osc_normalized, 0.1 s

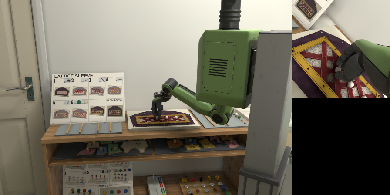R 512 -316 51, 3 -3 -100, 86 -51 4, 16, tips 15 31 125, 24 62 126, 6 62 125, -10 40 65. Base. Camera -219 864 548, 54 -79 -27, -83 -56 0

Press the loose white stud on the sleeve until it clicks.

[-0.001, 0.000, 0.009, 0.000, 0.000, 0.000, 0.66, 0.000, 0.000, 0.000, 0.000, 0.000, 0.000, 0.000, 0.000, 0.000, 0.000, 0.000, 0.000, 0.000, 0.000, 0.000]
